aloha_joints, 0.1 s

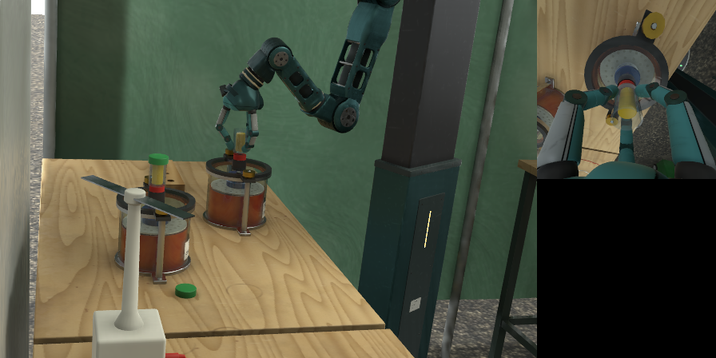R joints -79 8 125 -17 -97 -160, 181 345 198, -1 -1 -100, -63 -78 1, 28, tips 0 -22 152, 20 12 151, -19 11 151. Torso joints 833. Base. Camera -1148 1630 660, 66 -70 -28, -70 -71 9
[-1.370, 0.145, 2.183, -0.296, -1.694, -2.797, 0.19, 0.000, -0.022, 0.152, 0.020, 0.012, 0.151, -0.019, 0.011, 0.151, 0.833, 0.000, 0.000, 0.000]

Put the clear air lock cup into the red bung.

[-1.367, 0.123, 2.152, -0.294, -1.642, -2.784, 0.09, 0.000, 0.010, 0.132, -0.020, -0.008, 0.120, 0.019, -0.009, 0.122, 0.833, 0.000, 0.000, 0.000]
